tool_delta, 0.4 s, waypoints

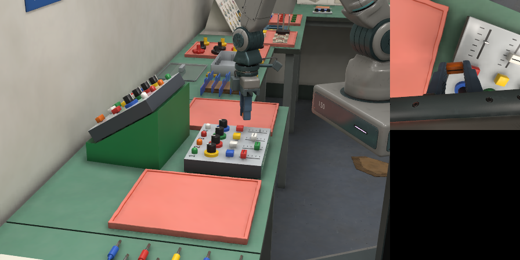R 147 560 1530, 0 100 0, 19 0 -98, 25. Base. Camera 1420, 0 37 93, 100 0 0

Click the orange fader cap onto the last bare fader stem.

R526550499500501545475 B500500500
